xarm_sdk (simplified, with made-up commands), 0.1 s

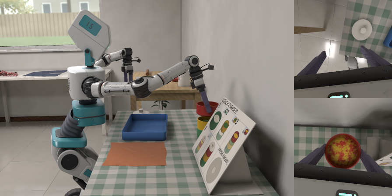R 615 -499 170, 31 -14 -94, -43 -90 -1, 117. L 360 200 174, 0 0 -100, 0 -100 0, 128. Base. Camera -161 -1843 571, 30 93 -22, 95 -31 -3
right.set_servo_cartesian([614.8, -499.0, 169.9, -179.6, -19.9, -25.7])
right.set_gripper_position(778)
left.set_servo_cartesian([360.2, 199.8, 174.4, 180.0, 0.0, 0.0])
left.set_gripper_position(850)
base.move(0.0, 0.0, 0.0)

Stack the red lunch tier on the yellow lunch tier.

right.set_servo_cartesian([616.4, -509.6, 164.9, -179.7, -20.1, -25.8])
right.set_gripper_position(725)
left.set_servo_cartesian([360.0, 200.0, 174.3, 180.0, 0.0, 0.0])
